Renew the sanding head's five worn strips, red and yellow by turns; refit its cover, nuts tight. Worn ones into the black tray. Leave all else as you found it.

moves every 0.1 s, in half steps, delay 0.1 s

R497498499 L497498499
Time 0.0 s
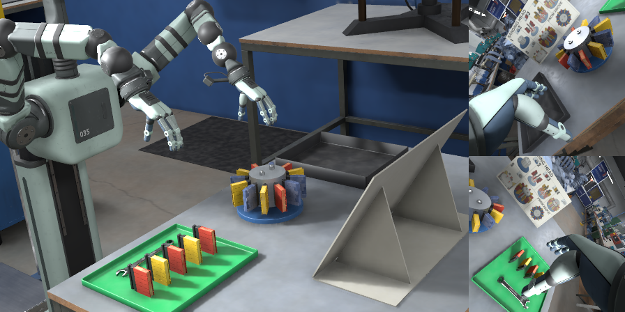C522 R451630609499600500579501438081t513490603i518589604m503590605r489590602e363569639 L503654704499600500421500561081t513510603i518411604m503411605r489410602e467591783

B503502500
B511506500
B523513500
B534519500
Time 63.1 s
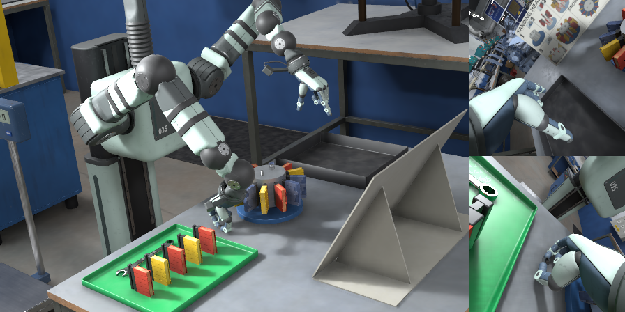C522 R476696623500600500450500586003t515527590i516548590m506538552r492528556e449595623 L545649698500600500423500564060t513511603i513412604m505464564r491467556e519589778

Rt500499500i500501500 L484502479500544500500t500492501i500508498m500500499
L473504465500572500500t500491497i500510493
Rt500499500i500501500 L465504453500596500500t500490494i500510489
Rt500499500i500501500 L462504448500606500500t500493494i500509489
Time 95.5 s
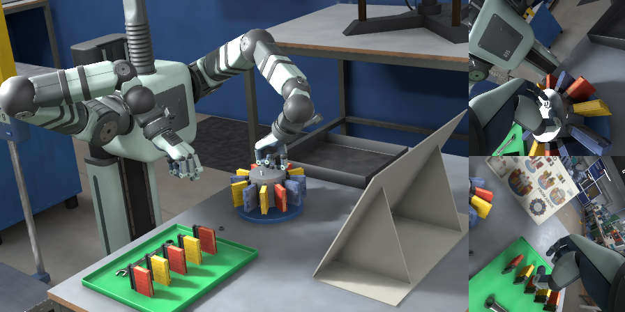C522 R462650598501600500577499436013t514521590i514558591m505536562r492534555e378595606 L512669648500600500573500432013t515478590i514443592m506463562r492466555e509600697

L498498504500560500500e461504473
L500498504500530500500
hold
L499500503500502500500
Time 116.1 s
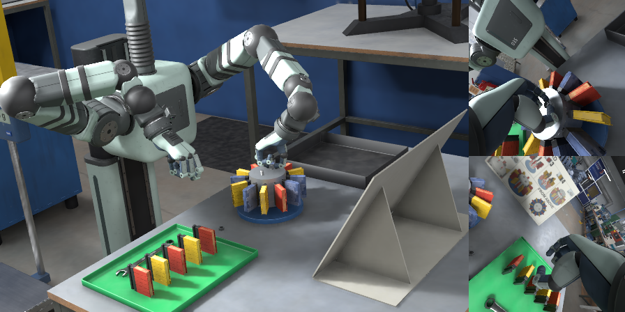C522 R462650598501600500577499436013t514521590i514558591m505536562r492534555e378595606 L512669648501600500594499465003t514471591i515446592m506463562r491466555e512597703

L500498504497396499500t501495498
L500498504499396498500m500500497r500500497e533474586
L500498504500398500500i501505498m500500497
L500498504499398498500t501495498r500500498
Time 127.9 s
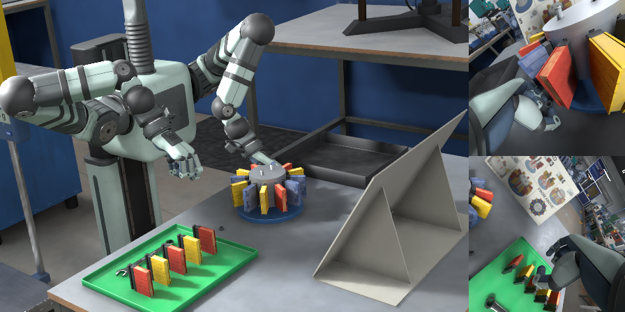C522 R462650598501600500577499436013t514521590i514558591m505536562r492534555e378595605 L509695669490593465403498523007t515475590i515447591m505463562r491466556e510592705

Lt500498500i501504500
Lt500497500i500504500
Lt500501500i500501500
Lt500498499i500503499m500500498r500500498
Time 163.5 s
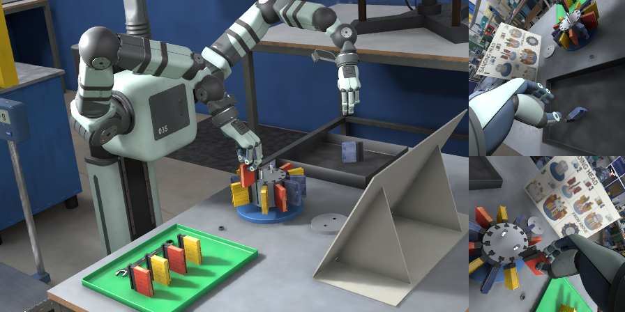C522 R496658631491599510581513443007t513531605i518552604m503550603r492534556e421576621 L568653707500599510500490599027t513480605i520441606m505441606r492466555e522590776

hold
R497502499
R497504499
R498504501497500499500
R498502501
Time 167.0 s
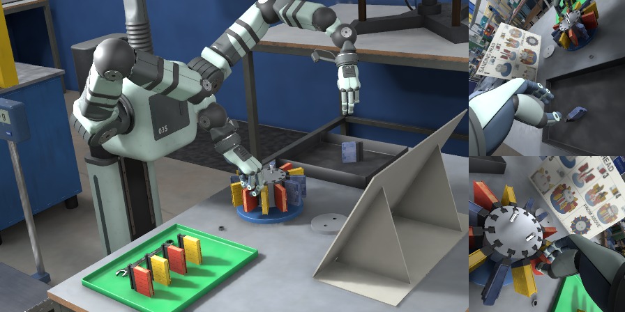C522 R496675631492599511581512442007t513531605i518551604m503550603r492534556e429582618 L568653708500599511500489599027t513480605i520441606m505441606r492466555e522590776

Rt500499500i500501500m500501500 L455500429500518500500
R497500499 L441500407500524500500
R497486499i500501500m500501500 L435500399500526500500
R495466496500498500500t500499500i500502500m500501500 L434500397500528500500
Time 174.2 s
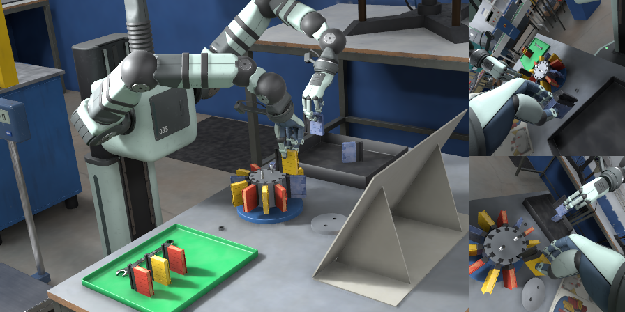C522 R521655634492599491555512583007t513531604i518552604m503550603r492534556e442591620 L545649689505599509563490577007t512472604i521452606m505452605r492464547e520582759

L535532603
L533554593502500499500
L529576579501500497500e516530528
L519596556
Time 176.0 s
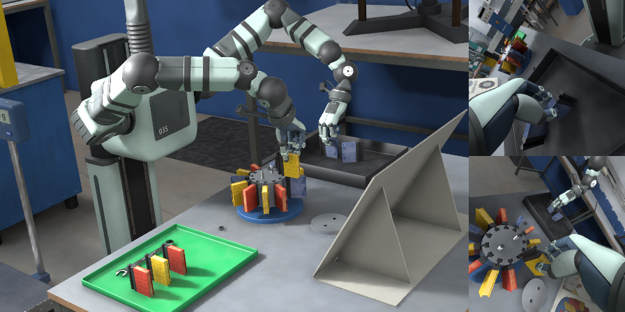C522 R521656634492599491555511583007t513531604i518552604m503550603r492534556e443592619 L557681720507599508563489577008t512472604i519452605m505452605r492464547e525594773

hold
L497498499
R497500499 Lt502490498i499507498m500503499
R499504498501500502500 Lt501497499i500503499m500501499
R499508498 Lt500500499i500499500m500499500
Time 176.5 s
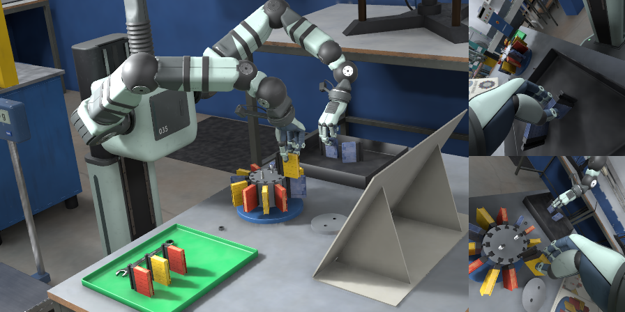C522 R521656634492599491555511583007t513531604i518552604m503550603r492534556e442592619 L557681719507599508563489577008t512472604i519452606m505452605r492464547e525594773

R499508498499500503500 Lt500501500
R499508498499500503500 Lm500499500
R497506499 Lt500501500i500499500m500499500
L497496499t500503500i500497500m500497500
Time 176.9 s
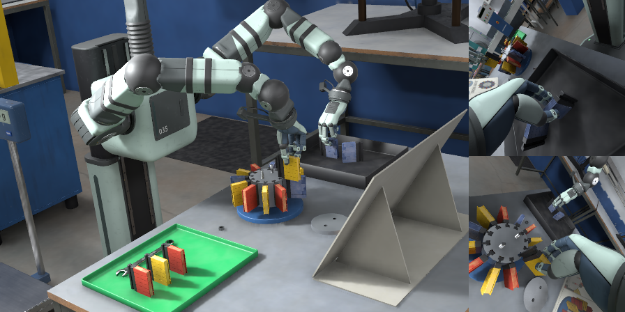C522 R521658633490599491555513583007t513531604i518552604m503550603r492534556e444593619 L557681719507599508563489577011t512474604i519450606m505450605r492464547e525594773

R496498498500500500500 L497486499t501506500i500492500m500493500r500501502
L497470499i500492500m500493500r500501504
L496446500r500502505
L496424500m500497500r500501505
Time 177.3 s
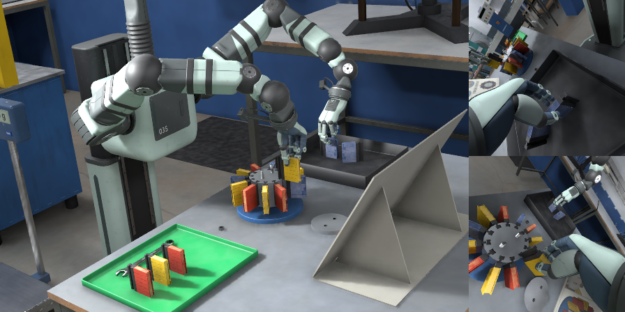C522 R521659633490599492555513583007t513531604i518552604m503550603r492534556e444593619 L557678719507599508563489577022t512479604i519444606m505444605r492465549e524592773

L496408500r500501504
L497406499r500500503
L497424499
L497448499
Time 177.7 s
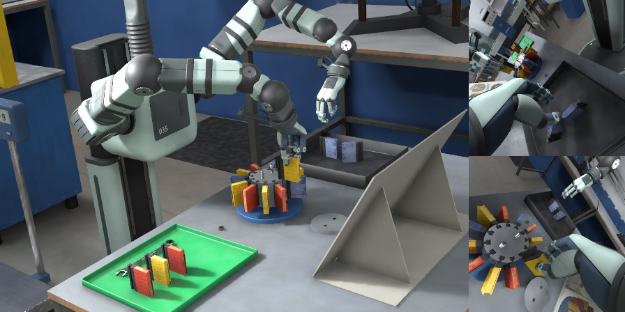C522 R521658633490599492555513583007t513531604i518552604m503550603r492534556e444593620 L557660719507599508563489577026t512480604i519441606m505441605r492467555e518585773

L498474501
hold
hold
hold
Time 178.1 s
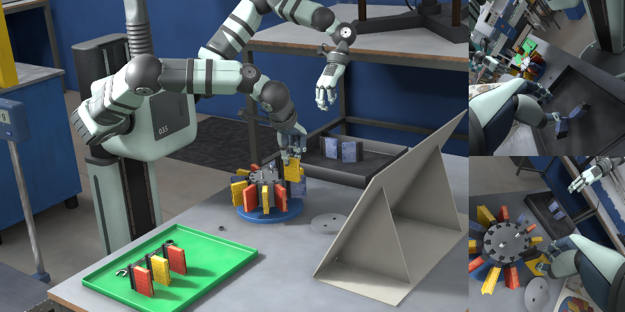C522 R521659633490599492555513583007t513531604i518552604m503550603r492534556e444593620 L557653720507599508563489577026t512480604i519441606m505441605r492466555e516582773

R497500502
R498502504
R498504501499500503500
hold
R497502499500500500500 L497498499
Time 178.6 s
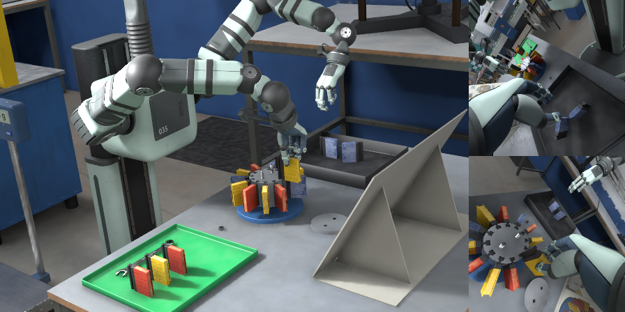C522 R521659633489599491555513583007t513531604i518552604m503550603r492534556e445593620 L557653719507599508563489577026t512480604i519441606m505441605r492466555e516582773

hold
R497500502
hold
hold
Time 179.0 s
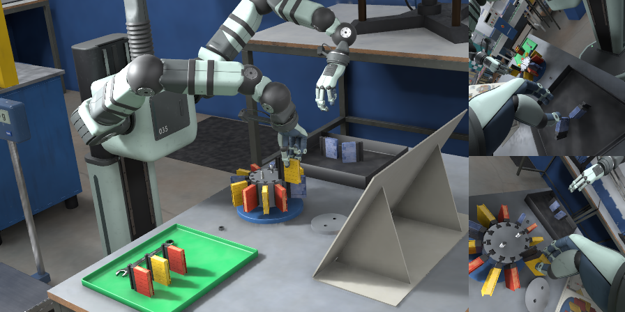C522 R521660633489599491555513583007t513531604i518552604m503550603r492534556e445593620 L557653719507599508563489577026t512480604i519441606m505441605r492466555e516582773

R496500498
R496502498
R496502500
R497502502
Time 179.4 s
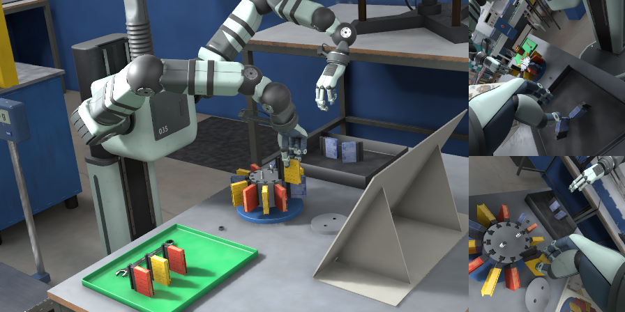C522 R521660633489599491555513583007t513531604i518552604m503550603r492534556e445594620 L557653719507599508563489577026t512480604i519441606m505441605r492466555e516582773

hold
R497500499
hold
hold
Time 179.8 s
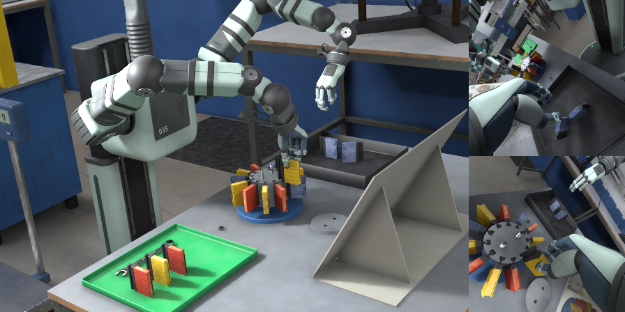C522 R521660634489599491555513583007t513531604i518552604m503550603r492534556e445594620 L557653719507599508563489577026t512480604i519441606m505441605r492466555e516582773

R497502499
R497506499502500499500
R496514498
R496520498
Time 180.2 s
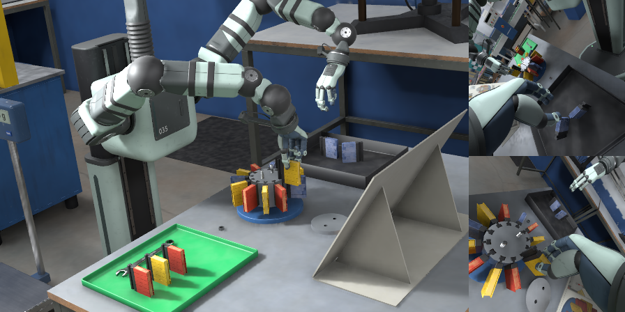C522 R521661634489599492555513583007t513531604i518552604m503550603r492534556e445594619 L557653719507599508563489577026t512480604i519441606m505441605r492466555e516582773

R497528499
R497530499
R497532499
R497536499503500501500
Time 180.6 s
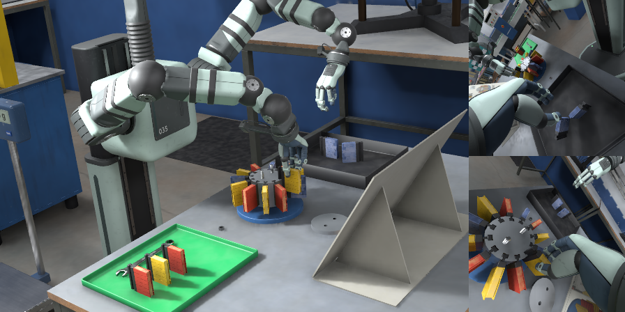C522 R521667633489599492555513583007t513531604i518552604m503550603r492534556e446597618 L557653719507599508563489577026t512480604i519441606m505441605r492466555e516582773

R497532499
R497526499
R497516499
R497508499
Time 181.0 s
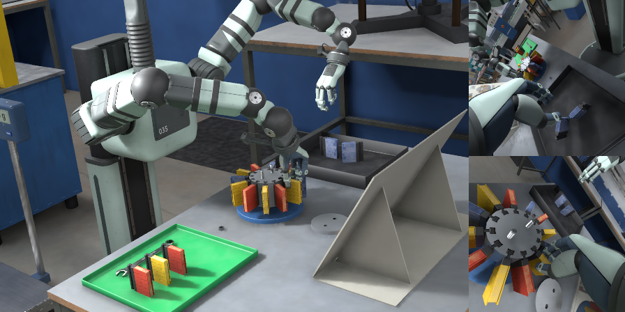C522 R521674633489599493555512583007t513531604i518552604m503550603r492534556e447600617 L557653719507599508563489577026t512480604i519441606m505441605r492466555e516582773

hold
R497504499
hold
hold
Rt500506498i500498499m500497499 L488498474500494500500
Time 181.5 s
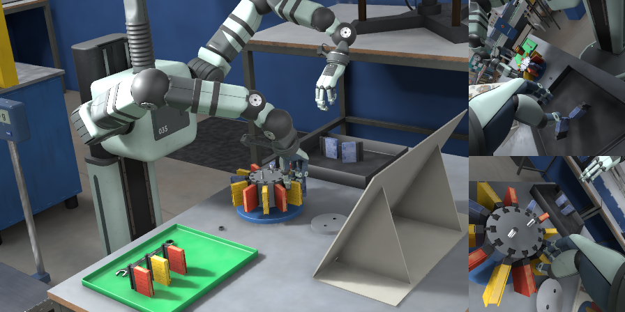C522 R521675633489599493555512583007t513531604i518552604m503550602r492534556e447601616 L556653719507599508563489577026t512480604i519441606m505441605r492466555e516582773

Rt500501500i500500501m500499500 L477500446500490500500e517514496
R497504499t500499500i500501500m500501500 L467502414500484500500
R497502499i500501500 L457502392500478500500
R497486499t500500499i500502500m500502500 L452500381500476500500
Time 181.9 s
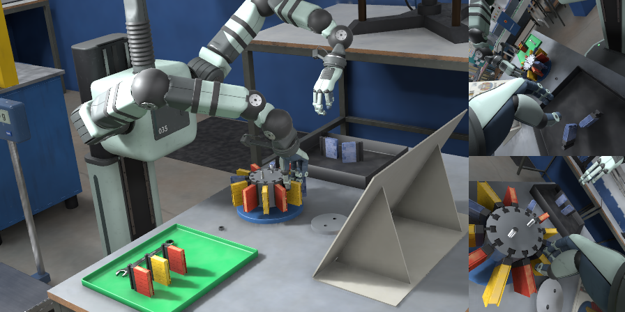C522 R521675633489599493555512583009t513529605i518552604m503550603r492534556e447601616 L553653709506599509558489581026t512480604i519441606m505441605r492466555e518584772

R492466498t500500499 L450500378499476498500
R477442486t500498500i500503500m500502500 L450500378499476498500
R456430469e456466488 L450500380497476499500
R432444446499502498500t500498500e436472470 L450502378497478499500
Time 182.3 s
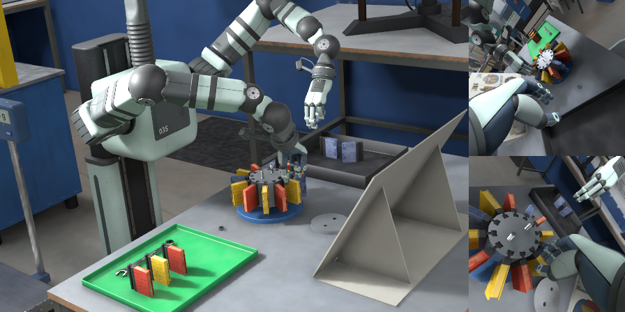C522 R519668632489599493555512583012t513528604i518554604m503553603r492534556e444597616 L543654683504599510543489590026t512480604i519441606m505441605r492466555e522584760

R414468429499504498500t500495500i501502500m501502501 L450504378500478500500
R404486421499504498500i501502501m502502502 L450508378500476500500
R404494421499504498500i501501501 L453514383497476499500
R405496423499504498500i501500501m501501501 L462528408497482499500
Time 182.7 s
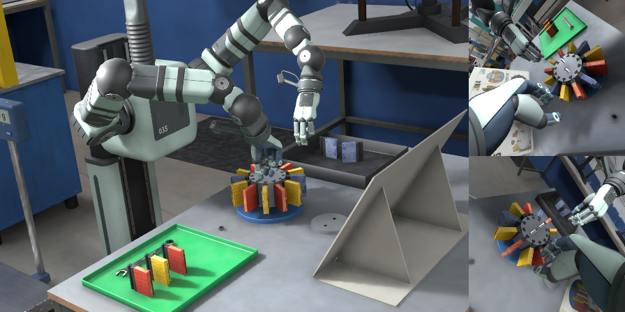C522 R503660618490599493557512581019t513524604i519557604m504555604r492534556e427591609 L533655657502599511526489596026t512480604i519441606m505441605r492466555e522584741

R407498424499504498500i501498500 L475540438497488499500e502528437
R408500426499504498500 L486534471e508526464
R408500426499504498500i500499500 L496522493500498500500
R407502424499504498500 L499510503
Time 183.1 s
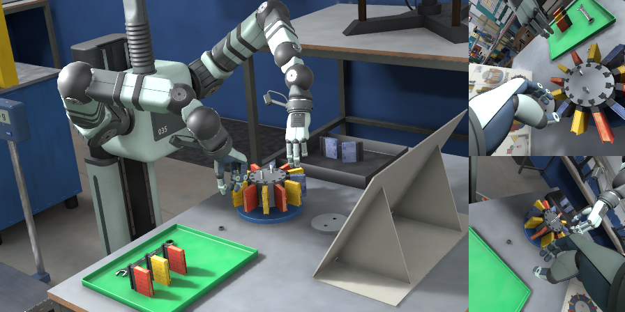C522 R482660601492599493560511579020t513523604i520556605m505555605r492534556e409590605 L527662642502599511517489598026t512480604i519441606m505441605r492466555e522588727

R407506424499506498500
R409516425499504498500e455512493
R414526429497504499500e466516491
R438542447
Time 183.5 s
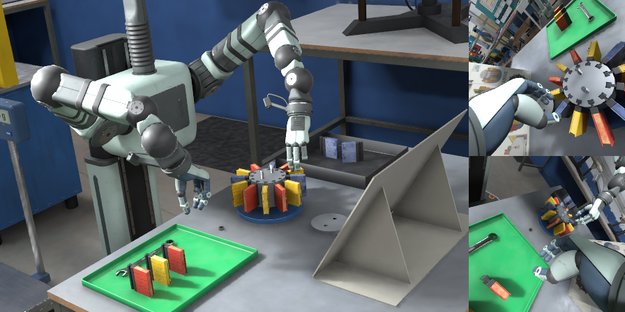C522 R462662584494600493563509577020t513523604i520556605m505555605r492534556e395591604 L527663642502599511517489598026t512480604i519441606m505441605r492466555e522588727

R464550470498502501500
R485540491
R496522500
hold
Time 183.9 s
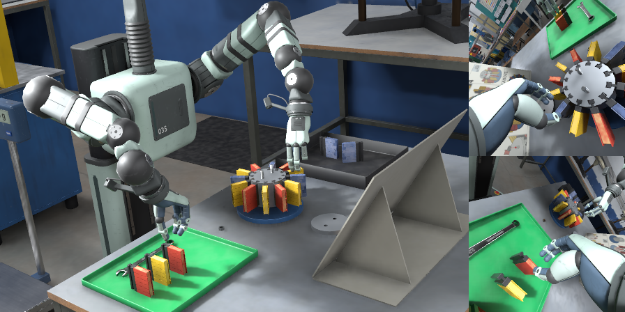C522 R453671576494599492564510576020t513523604i520556605m505555605r492534556e392595602 L527663642502599511517489598026t512480604i519441606m505441605r492466555e522588727

R499500503
L499498503
hold
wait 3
R502498506 L502500506
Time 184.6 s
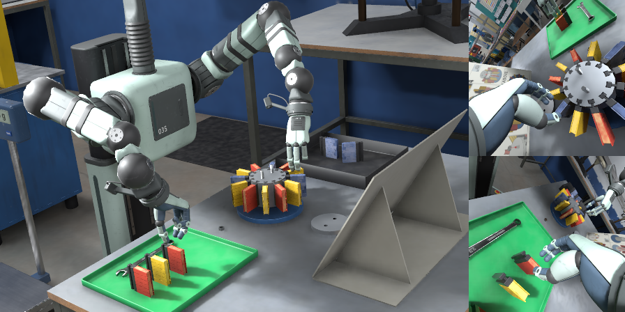C522 R453672576494599492564510576020t513523604i520556605m505555605r492534556e392596601 L527663642502599511517489598026t512480604i519441606m505441605r492466555e522588727

hold
hold
hold
R498508501 L499510503499492498500t500499500i501503499
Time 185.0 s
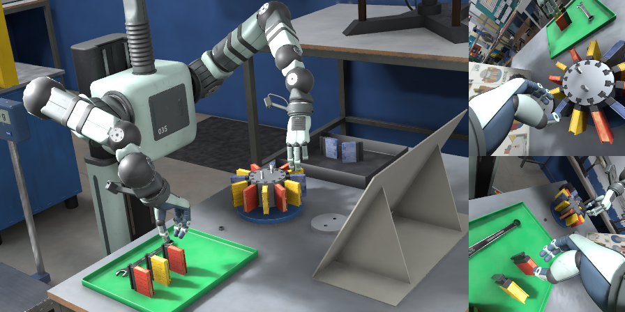C522 R453672577494599492564510576020t513523604i520556605m505555605r492534556e392596601 L527663642502599511517489598026t512480604i519441606m505441605r492466555e522588727

R497520499 L499524506499484498500t500495500i501506499m501504500
R498530501 L497534507500486500500i500505500
R499534503 L499538506498492501500t500496500i500504500m500504500
R499528503 L499534503t500496500i500504500m500504500
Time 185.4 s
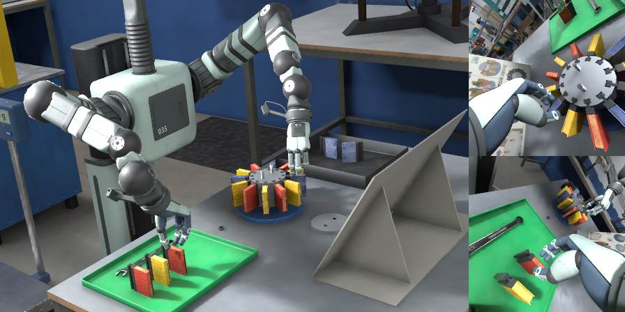C522 R453677576494599492564510576020t513523604i520556605m505555605r492534556e393598600 L527669643501599511508489599018t513476604i520446605m506445605r492466555e523589727

R499518503 L500522504t500496500i500501500m500504500
R499508503 L499510503t500496500i500499500m500504500
Lt500496500i500499500m500500501
Lt500496500m500499500
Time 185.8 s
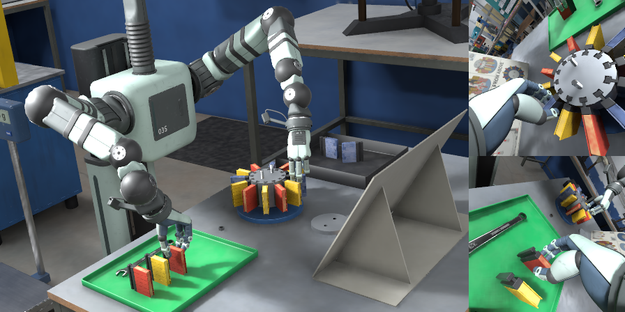C522 R453681576494599492564510576020t513523604i520556605m505555605r492534556e393600599 L527673642501599510508490599012t513472604i520447605m505448605r492466555e524592726

Lt500496500
Rt500506500i498497500m499497500 Lt500498499i500502499m500503499
Rt500507500i499494499m499494498 L499500503t501494498i499505499m500506498r500500499
Rt500508499i499494498 Lt501489496i499507498m499508497r500500497
Rt501509498i500494498m499494497 Lt501487495m499508497
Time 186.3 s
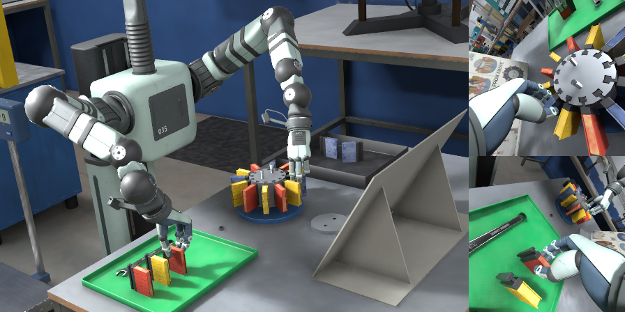C522 R453681576494599492564510576013t513527604i518553605m504553604r492534556e393600599 L527673643501599510508490599009t513469604i520447605m506448605r492466555e524592726

Rt501510498i499494498m500494497 Li499506498r500500498
Rt501510498i499494498m500494497 Lr500500498
Rt500512497 Lr500500498
Lr500500498
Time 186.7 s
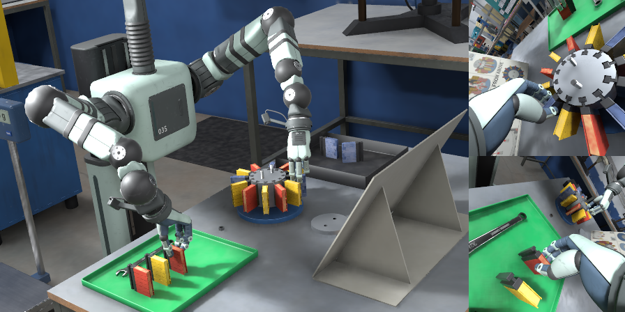C522 R453681576494599492564510576008t513529605i518550604m503549602r492534556e393600599 L527673643501599510508490599008t513469604i520448605m505449605r492466552e524592726

hold
Lr500500498
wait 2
R499482503 L500490504r500499498
R498462504 L500480504501500502500
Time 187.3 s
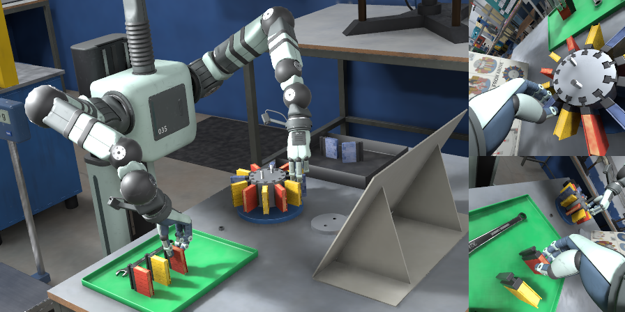C522 R453681576494599492564510576007t513530605i518550604m503549602r492534556e393600599 L527673643501599510508490599008t513469604i520448605m505449605r492466549e524592726

R498436504 L499466503
R500418507 L501452502499500503500
R507408515500498500500 L502448503500500504500r499499500
R518408521500494500500 L502448503500500504500
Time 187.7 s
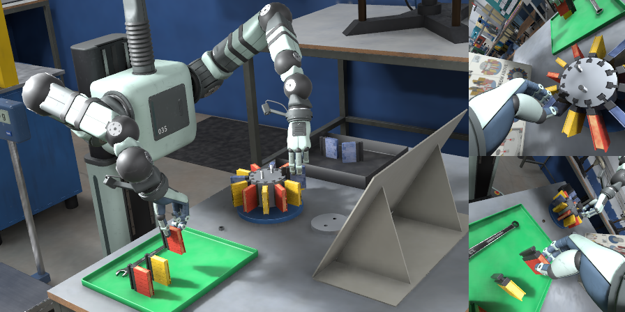C522 R453667577494599492564510576007t513530605i518550604m503549602r492534556e392594602 L527666643499599510508490599008t513468604i520448605m505448605r492465547e523589727

R540422541500490500500 L504446502500500504500
R562440563498486501500e540478515 L503440505
R573460574499482503500 L506452510
R578474578499480503500 L519462519
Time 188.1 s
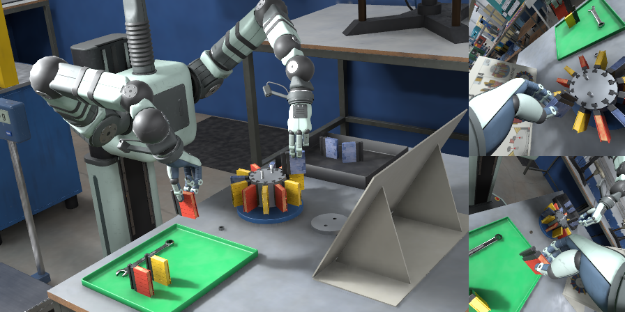C522 R463652586494599490557511581007t513530605i518550604m503549602r492534556e396586607 L528655643496599511508490599008t513468604i520448605m505448605r491464547e521585729

R580486577498480501500 L549472540
R581492579498480501500 L575478561501500497500
R582494580498480501500 L589486572
R582494580498480501500 L590492573499500498500e520512542
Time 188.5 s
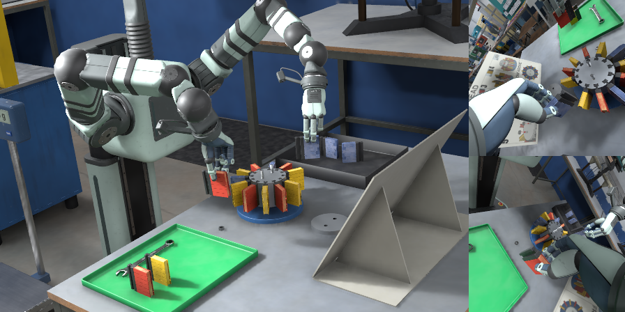C522 R481649602494599489544513589007t513530605i518550604m503549602r492534556e409584610 L540649652497599511508489599008t513468604i520448605m505448605r491464547e521584736

R580498577498482501500 L590498573499500498500e519516538
R580498577498482501500 L590504573501500497500e517516530
R580500577500480500500 L587516570500500496500
R580500577499480498500 L580536565
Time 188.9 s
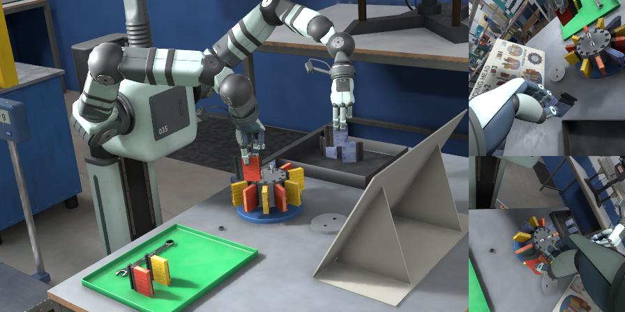C522 R499649619494599487530515594007t513530605i518550604m503549602r492534556e426584615 L560650668499599510508490599008t513468604i520448605m505448605r491464547e524586745

R577504576497480499500 L568562554501500497500t500489496i499507498
R577508576498480501500 L550584541
R577520572498482501500 L532602527
R568530566497484499500 L516604514
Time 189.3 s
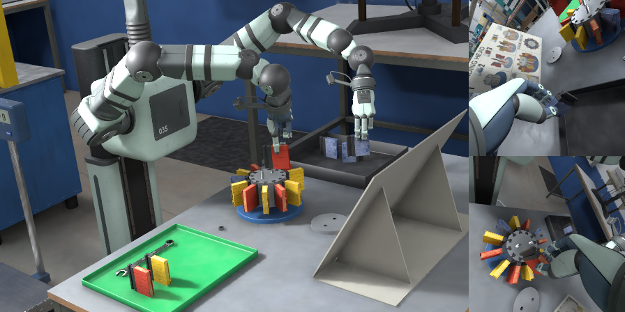C522 R517650635495599485516516598007t513530605i518550604m503549602r492534556e444587626 L573665679500599511508489599008t513468604i520448605m505448605r491464547e530593748

R540528541499490498500 L505576504
R511520514 L498542501
R494508499 L493518497
R493502497 L493510500
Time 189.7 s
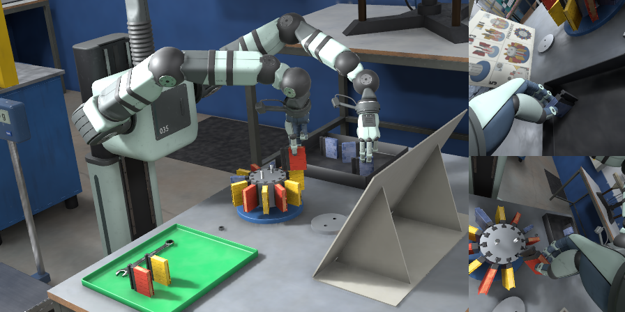C522 R525656642497599484510517598007t513530605i518550604m503549602r492534556e455593633 L575680680501599510508490599007t512469604i520449605m505449605r491464547e534601747

hold
hold
L498506501
hold
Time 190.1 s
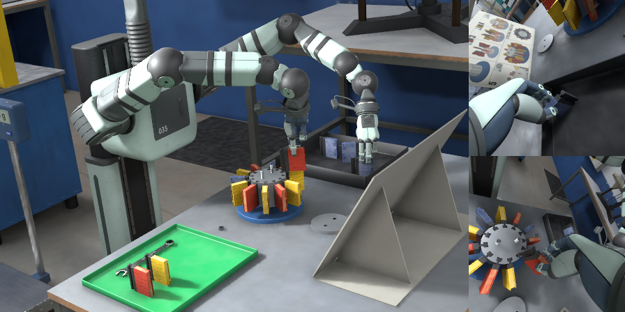C522 R525656642497599484510517598007t513530605i518550604m503549602r492534556e455593633 L575680680501599510508490599007t512469604i520449605m505449605r491464547e534601747

hold
hold
hold
R496500498
R495500496
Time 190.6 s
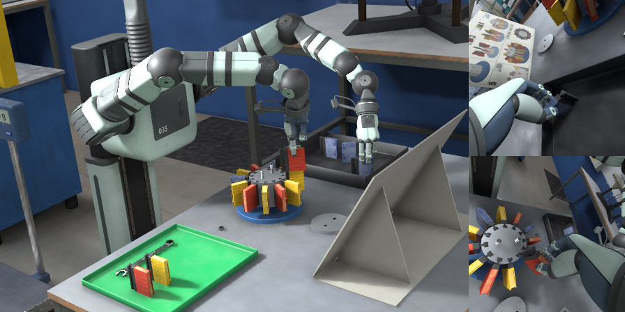C522 R525656642497599484510517598007t513530605i518550604m503549602r492534556e455593633 L575680679501599510508490599007t512469604i520449605m505449605r491464547e534601747

hold
hold
hold
R500502500499500503500 Lt501493498i500503499m500504499
R500506500 Lt500499500i500501500m500501500
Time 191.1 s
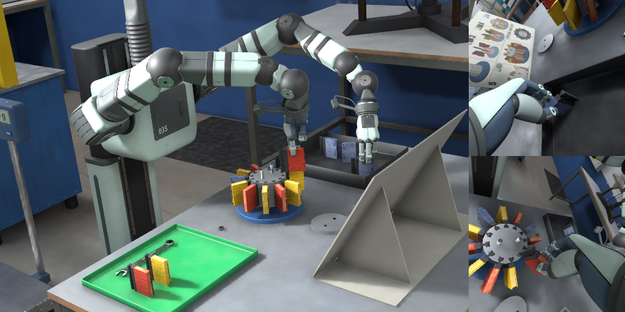C522 R525656642497599484510517598007t513530605i518550604m503549602r492534556e455593632 L575680679501599510508490599007t512469604i520449605m505449605r491464547e534601747

R499508498499498503500 Lt500501500i500499500m500499500
R498506497498500504500 L496504500500498500500
R497504499 Li500498500m500499500
R497500502500500500500 L496496500500500500500t500501500m500498500
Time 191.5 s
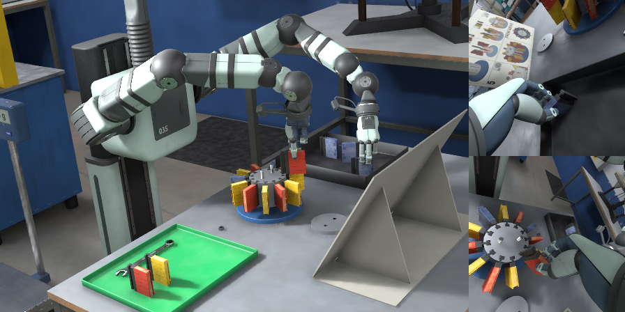C522 R525658641494598483509518598007t513530605i518550604m503549602r492534556e457595634 L575681680501599510507490599011t512471604i520448605m505448605r491464547e534602747

L497484499t500504500i500495500m500495500
L497470499t500508500i500494500m500493500r500501504
L497446499t501507500m500496500r501502505
L496424500r501502505
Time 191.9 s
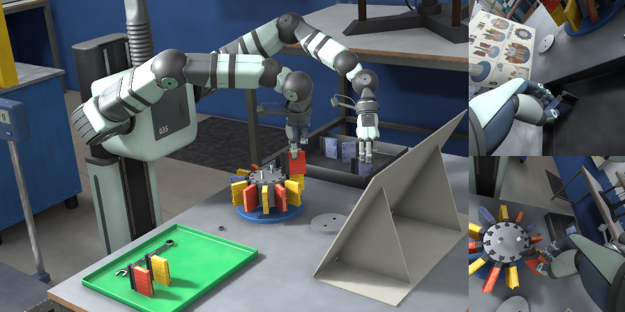C522 R525658641494598483509518598007t513530605i518550604m503549602r492534556e457595634 L575678680501599510507490599019t512475604i520444605m505443605r491465548e534600748

L496406500r500501504
L496404500r500500503e482470495
L497424499
L497450499
